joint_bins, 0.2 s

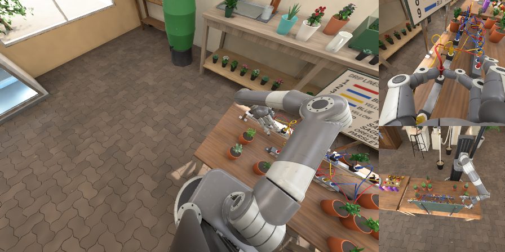R joints 8 66 45 92 124 -122 98, 676 0 151, 26 -84 -48, -95 -30 0, 6, tips 0 -17 159, 30 95 176, 0 12 160, -30 103 174. Torso joints 746. Base. Head 35 61. Camera -6 195 858, 40 28 -87, 57 -82 0

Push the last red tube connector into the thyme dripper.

128 129 128 128 128 128 128 0 128 128 128 128 128 128 128 128 128 128 128 128 128 128 128 128 128 128
